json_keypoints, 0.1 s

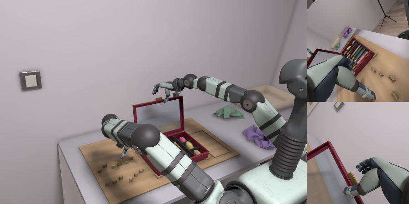R 733 -2 1111, 33 12 -93, 87 34 35, 60, tips 13 3 105, 17 76 106, 3 75 106, -11 76 102. L 546 246 965, 0 -1 -100, 1 100 -1, 59, tips 12 10 103, 13 -87 105, 6 -36 62, -8 -34 55. Base. Camera -226 695 1670, 74 -51 -45, -53 -84 8
{"right": {"points": [692.9, -16.2, 1223.0, 698.2, -15.5, 1096.6, 767.9, 11.5, 1124.9], "thumb": [12.7, 3.0, 104.6], "index": [17.4, 75.8, 105.7], "middle": [3.3, 75.2, 105.6], "ring": [-10.6, 76.2, 102.3]}, "left": {"points": [545.8, 246.8, 1085.4, 546.1, 285.4, 965.1, 545.2, 206.7, 965.6], "thumb": [12.3, 9.8, 103.5], "index": [12.5, -86.9, 104.5], "middle": [5.6, -36.3, 62.3], "ring": [-8.0, -33.8, 55.1]}, "base": [0.0, 0.0, 0.000]}

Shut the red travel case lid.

{"right": {"points": [696.0, -15.5, 1195.6, 702.9, -14.5, 1069.3, 773.0, 10.5, 1098.7], "index": [17.3, 76.0, 105.7], "middle": [3.3, 75.3, 105.6], "ring": [-10.6, 76.4, 102.3]}, "left": {"points": [545.1, 246.9, 1085.8, 545.5, 285.6, 965.6, 544.6, 206.6, 966.1], "thumb": [12.4, 10.1, 103.6], "index": [12.5, -89.1, 104.4], "middle": [5.6, -36.4, 62.0], "ring": [-8.1, -33.9, 54.5]}, "base": [0.1, -0.1, 0.000]}
